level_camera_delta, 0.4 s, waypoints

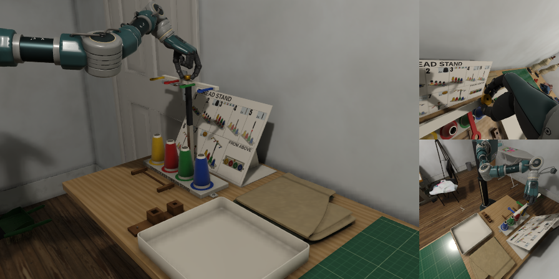R -82 234 1259, 2 100 1, 99 -1 -13, 24, tips 15 28 124, 24 67 125, 7 66 126, -9 40 58, -21 39 53. Base. Camera 1384, -1 35 94, 100 2 0

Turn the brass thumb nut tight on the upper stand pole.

R500499498499402498504t500497500i500502500m500502500r500501500l500500500 B500500500
